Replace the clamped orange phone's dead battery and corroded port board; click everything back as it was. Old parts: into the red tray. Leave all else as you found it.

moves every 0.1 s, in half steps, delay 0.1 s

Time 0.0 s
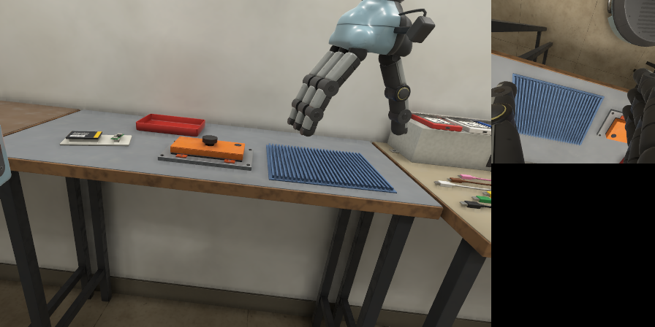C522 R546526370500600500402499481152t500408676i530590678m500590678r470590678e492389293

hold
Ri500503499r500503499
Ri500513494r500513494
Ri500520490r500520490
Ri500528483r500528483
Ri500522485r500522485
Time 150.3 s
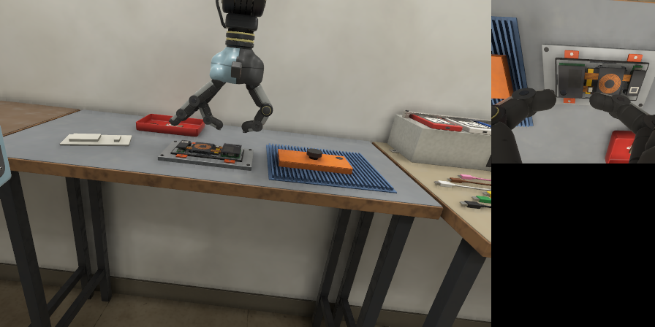C522 R498546413499600499400499506042t500466658i530625657m500531660r470622659e495401327

R610500492501502498500e539528478
R611500494e540530480
R611502494
R608502493
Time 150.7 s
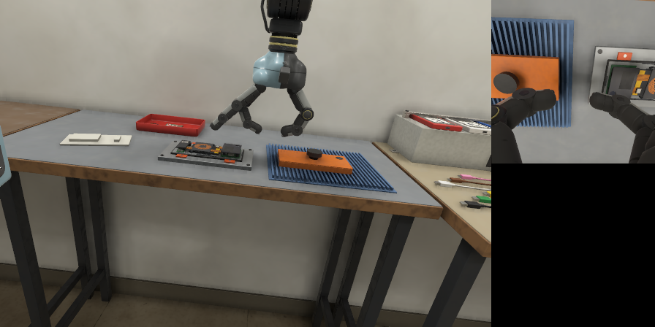C522 R520546412499600499400499506042t500466658i530625657m500531660r470622659e504407322

R594504493499500498500
R578504496
R551506497
R531508499
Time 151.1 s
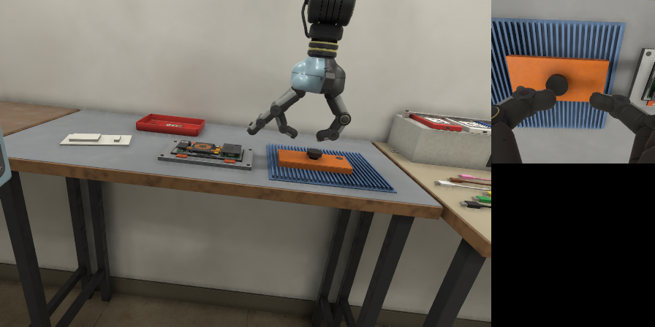C522 R540547412499600499400499506042t500466658i530625657m500531660r470622659e511414320

R512508499
R504506501
R500504500
hold
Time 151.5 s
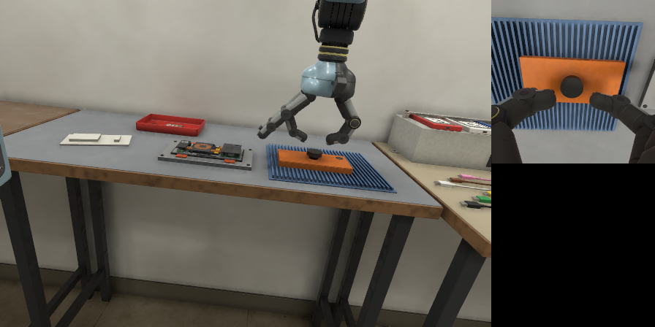C522 R544549411500600499400500506042t500466658i530625657m500531660r470622659e513416320

hold
R498508501
R498518501
R500530500
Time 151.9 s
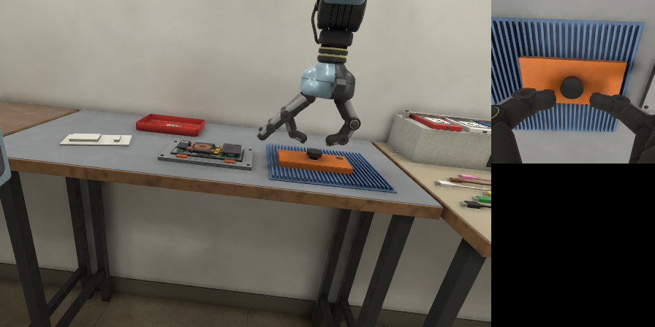C522 R544549411500600499400500506042t500466658i530625657m500531660r470622659e513416320

R500532500
R499530498
R499524498
R499518498
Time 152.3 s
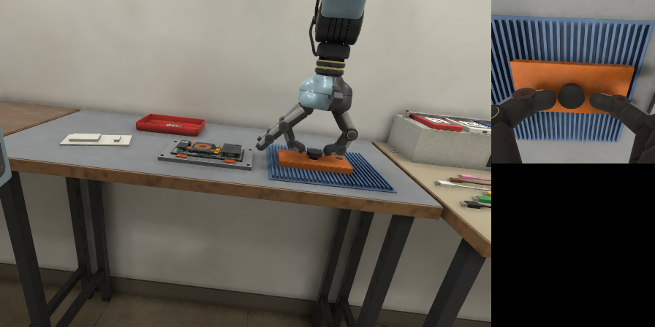C522 R544556411500600499400500506042t500466658i530625657m500531660r470622659e515419322

R500512500
hold
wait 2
Rt500505500m500496500r500502498
Rt500508500m500493500
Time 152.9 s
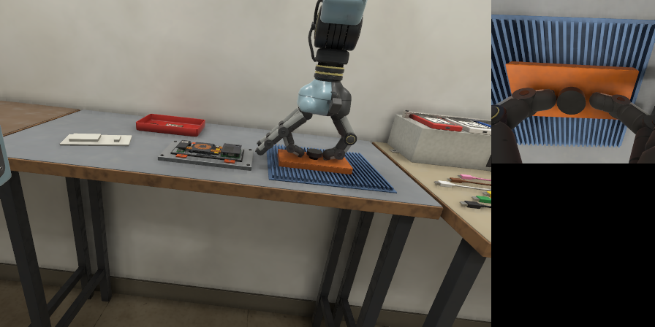C522 R544558411500600499400500506042t500466658i530625657m500531660r470622659e515420323

Rt500511500m500490500
Rt500511500m500489500r500503497
Rt500498499i500499501m500498499r500503497
Rt500498498i500494505m500496497r500499500
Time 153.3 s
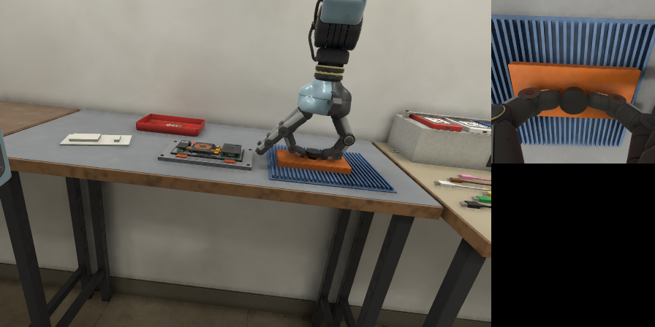C522 R544558411500600499400500506031t500473659i530625657m500527661r470621660e515420323

R500502500i500493506r500497503
R500496500t500503498i500492506m500494497r500496503
R498488501i500492506m500495499r500498502
R498480501i500492506m500496499r500498502
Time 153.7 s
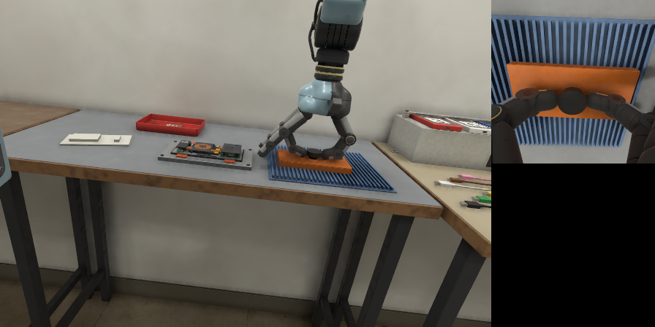C522 R544558411500600499400500506032t500470658i530618662m500526660r470617664e515420323

R482474501i500493505r500496503
R455466503i500493505r500498501
R425466506
R402476508i500496503r500503498
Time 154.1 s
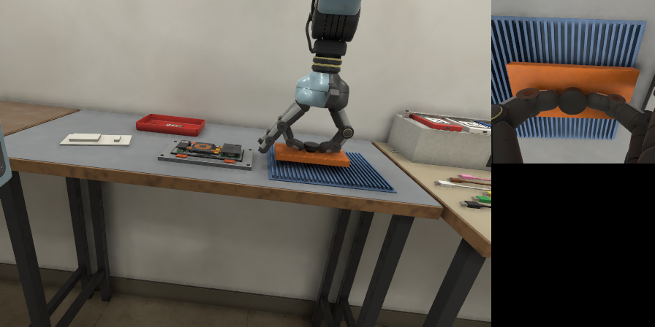C522 R540553412500600499400500506032t500471658i530610668m500526660r470611668e512416322

R392490507
R388496508
R388498508e464472519
R388498508
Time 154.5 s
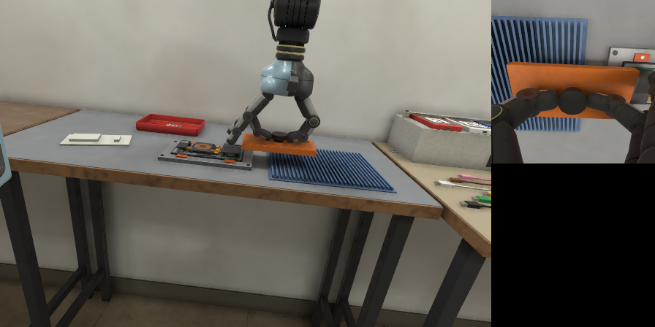C522 R520550413501600499400501506032t500471658i530606671m500526660r470613667e503408324

R388500508i500501499
R388500508
R395502506
R412502505i500499500m500495498
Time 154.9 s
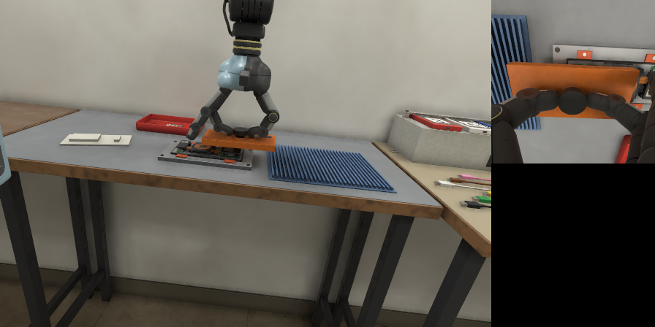C522 R500550414501600499400501506032t500471658i530606671m500526660r470614666e495402329

R435504505
R459508504
R480510502
R494510500
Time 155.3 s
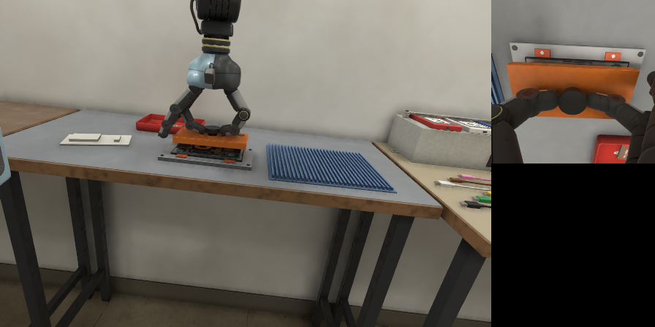C522 R483551415501600499400501506032t500471658i530605671m500526660r470614666e489400334

hold
R500502500501500502500
hold
hold
